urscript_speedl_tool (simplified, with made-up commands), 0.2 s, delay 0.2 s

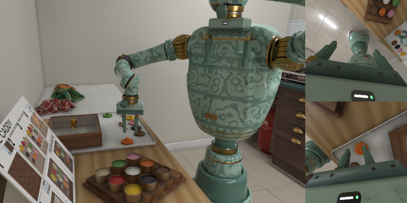R -89 399 953, 0 100 -6, -100 -1 -2, 36. L 219 74 720, 0 100 1, -70 -1 71, 110. Base. Camera 1296, 1 27 96, 100 -2 0

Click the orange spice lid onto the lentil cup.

right: speedl(in_tool([-0.022, 0.013, 0.028, 0.03, -0.04, 0.02]), a=5)
right: rq_move(171)
left: speedl(in_tool([0.000, 0.000, 0.000, 0.00, 0.00, 0.00]), a=5)
left: rq_move(0)
set_base([0.000, 0.000, 0.00])
